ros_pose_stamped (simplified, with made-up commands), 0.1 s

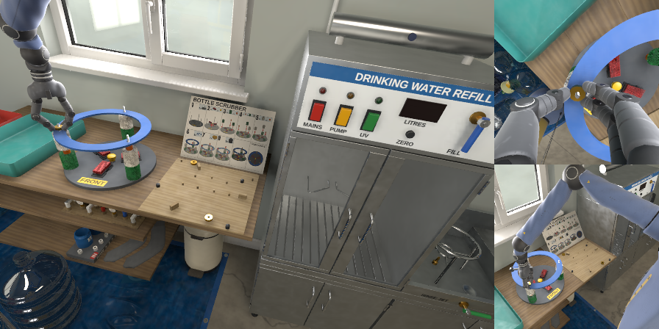R 789 67 216, -1 0 -100, 59 -81 0, 18, tips 0 -22 177, 15 19 178, -15 18 178. Base. Camera -155 -596 760, 82 -8 -57, -1 -99 11
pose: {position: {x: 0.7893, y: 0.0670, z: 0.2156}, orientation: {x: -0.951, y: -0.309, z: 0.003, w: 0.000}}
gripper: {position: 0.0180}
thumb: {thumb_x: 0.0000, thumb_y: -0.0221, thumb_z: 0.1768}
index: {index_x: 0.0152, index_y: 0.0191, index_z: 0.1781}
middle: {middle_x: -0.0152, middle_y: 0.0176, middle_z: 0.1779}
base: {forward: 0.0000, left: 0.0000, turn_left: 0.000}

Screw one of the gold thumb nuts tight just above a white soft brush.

pose: {position: {x: 0.7896, y: 0.0673, z: 0.2149}, orientation: {x: -0.996, y: -0.090, z: 0.005, w: -0.004}}
gripper: {position: 0.0027}
thumb: {thumb_x: 0.0000, thumb_y: -0.0136, thumb_z: 0.1737}
index: {index_x: 0.0152, index_y: 0.0137, index_z: 0.1764}
middle: {middle_x: -0.0152, middle_y: 0.0122, middle_z: 0.1759}
base: {forward: 0.0001, left: 0.0000, turn_left: 0.000}
